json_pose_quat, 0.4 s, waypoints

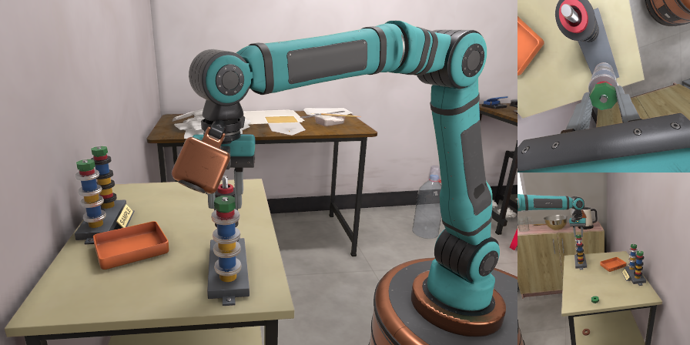R 734 346 187, 0 0 -100, -100 3 0, 38. Camera 669 1002 489, 0 -94 -35, -100 0 -1
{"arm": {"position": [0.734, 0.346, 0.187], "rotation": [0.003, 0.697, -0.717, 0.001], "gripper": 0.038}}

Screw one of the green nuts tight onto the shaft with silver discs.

{"arm": {"rotation": [-0.001, 0.249, -0.968, 0.002], "gripper": 0.028}}
